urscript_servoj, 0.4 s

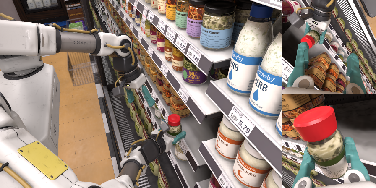R joints 55 112 47 101 117 40 -49, 514 -53 70, 85 49 -18, 50 -87 0, 54. L joints -92 66 -77 121 -91 -60 -171, 409 -22 219, 21 -15 -97, -59 77 -25, 72. Torso joints 841. Camera 296 -539 649, 17 78 -61, 96 -28 -8
servoj([0.9636, 1.9520, 0.8181, 1.7613, 2.0408, 0.7009, -0.8521]) # right
rq_move(65) # right
servoj([-1.6139, 1.1517, -1.3388, 2.1080, -1.5802, -1.0405, -2.9853]) # left
rq_move(0) # left
set_torso([0.841])

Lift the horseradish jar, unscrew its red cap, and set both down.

servoj([0.9835, 1.7872, 0.6801, 1.8043, 1.5406, 0.6442, -0.3811]) # right
rq_move(100) # right
servoj([-1.6063, 1.1525, -1.3387, 2.1005, -1.5820, -1.0421, -2.9848]) # left
